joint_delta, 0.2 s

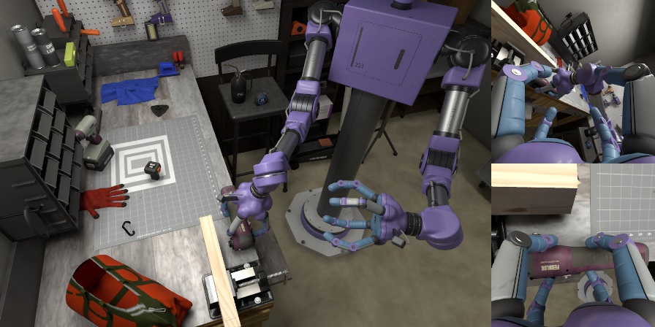R joints 51 -14 50 114 116 -35, 780 -181 37, 18 -30 -94, -98 -7 -16, 87, tips 0 -53 179, 46 0 179, 0 53 179, -66 0 179. L joints 32 10 80 -117 90 -78, 729 91 248, 32 -95 -6, 27 3 96, 115, tips 0 67 179, 67 0 179, 0 -67 179, -67 0 179. Camera 1254 137 948, -58 -35 -74, -53 85 1

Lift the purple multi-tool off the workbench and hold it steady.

R500500501500500500448t500525491i467500485m500465486r536500490 L500500500500500500499t500500500i500500499m500500499r500500499
